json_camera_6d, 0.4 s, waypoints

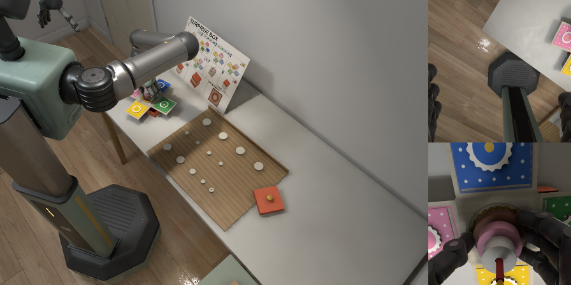R -312 -232 1601, 0 57 82, 84 44 -31, 52, tips 0 -35 145, 23 26 146, 0 34 147, -23 26 146. L -633 -486 1381, -1 58 82, 95 26 -17, 126, tips 0 76 145, 23 -74 147, 0 -74 147, -23 -74 147. Base. Camera 1252, 1 -58 -82
{"right": {"position": [-0.312, -0.232, 1.601], "rotation": [0.538, -0.690, 0.484, 0.843, 0.441, -0.307], "gripper": 0.052, "thumb": [0.000, -0.035, 0.145], "index": [0.023, 0.026, 0.146], "middle": [0.000, 0.034, 0.147], "ring": [-0.023, 0.026, 0.146]}, "left": {"position": [-0.633, -0.486, 1.381], "rotation": [0.307, -0.775, 0.552, 0.952, 0.255, -0.171], "gripper": 0.126, "thumb": [0.000, 0.076, 0.145], "index": [0.023, -0.074, 0.147], "middle": [0.000, -0.074, 0.147], "ring": [-0.023, -0.074, 0.147]}, "base": [0.000, 0.000, 0.000]}

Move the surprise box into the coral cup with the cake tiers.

{"right": {"position": [-0.293, -0.209, 1.597], "rotation": [0.538, -0.687, 0.488, 0.843, 0.440, -0.310], "gripper": 0.037, "thumb": [0.000, -0.022, 0.142], "index": [0.023, 0.022, 0.145], "middle": [0.000, 0.022, 0.145], "ring": [-0.023, 0.020, 0.144]}, "left": {"position": [-0.633, -0.486, 1.382], "rotation": [0.307, -0.775, 0.552, 0.952, 0.256, -0.170], "gripper": 0.126, "thumb": [0.000, 0.076, 0.145], "index": [0.023, -0.074, 0.147], "middle": [0.000, -0.074, 0.147], "ring": [-0.023, -0.074, 0.147]}, "base": [0.000, 0.000, 0.000]}
